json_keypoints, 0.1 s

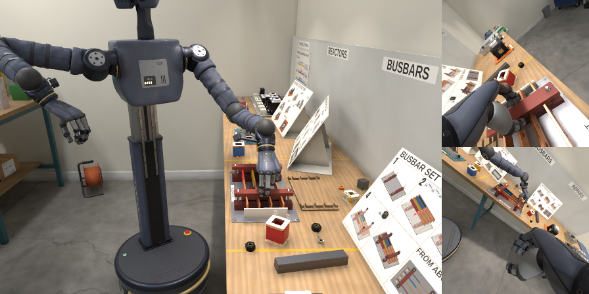R 371 -371 1122, 1 0 -100, 54 84 0, 25, tips 15 27 125, 21 67 125, 4 67 125, -13 67 121, -28 69 109. L 688 158 925, 4 -2 -100, -86 51 -4, 34, tips 15 -20 125, 24 -70 126, 6 -70 125, -10 -43 56, -22 -41 51. Base. Camera 1464 -466 1464, -81 47 -36, 51 86 -1
{"right": {"points": [370.1, -370.5, 1241.9, 358.5, -390.0, 1121.9, 383.0, -351.9, 1121.9], "thumb": [15.0, 26.6, 124.8], "index": [21.0, 67.1, 125.1], "middle": [4.3, 66.7, 125.4], "ring": [-12.8, 67.0, 121.3], "little": [-28.1, 68.9, 108.8]}, "left": {"points": [683.5, 160.5, 1044.6, 665.0, 172.3, 923.5, 711.7, 144.5, 925.9], "thumb": [14.8, -20.3, 124.5], "index": [23.5, -69.7, 125.9], "middle": [6.3, -69.8, 125.5], "ring": [-10.1, -43.0, 55.8], "little": [-21.7, -41.4, 51.2]}, "base": [0.0, 0.0, 0.000]}

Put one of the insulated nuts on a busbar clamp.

{"right": {"points": [370.0, -370.2, 1242.0, 358.4, -389.8, 1122.1, 383.0, -351.7, 1122.0], "middle": [4.4, 66.6, 125.4], "ring": [-12.8, 67.2, 121.3], "little": [-28.0, 69.1, 108.8]}, "left": {"points": [683.2, 161.6, 1068.6, 654.7, 179.4, 947.1, 721.2, 139.8, 950.3], "thumb": [14.8, -11.0, 124.5], "index": [23.6, -83.5, 125.9], "middle": [6.3, -82.6, 125.5], "ring": [-10.1, -41.3, 61.7], "little": [-21.2, -39.9, 55.9]}}
